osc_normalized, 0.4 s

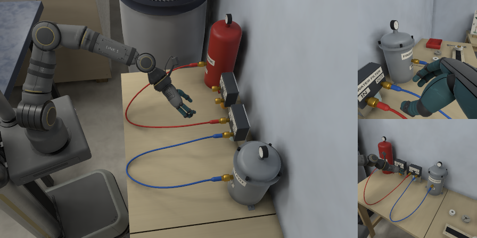R 548 -180 227, 68 -20 -70, -30 -95 -2, 40, tips 13 13 104, 18 65 105, 3 66 105. Base. Camera 194 -762 1130, 27 50 -82, 90 -43 3

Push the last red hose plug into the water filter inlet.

[-0.048, 0.013, 0.045, 0.000, 0.000, 0.000, 0.02, 0.000, 0.000, 0.000, 0.000, 0.000, 0.000, 0.000, 0.000, 0.000, -0.002, 0.001, 0.000]
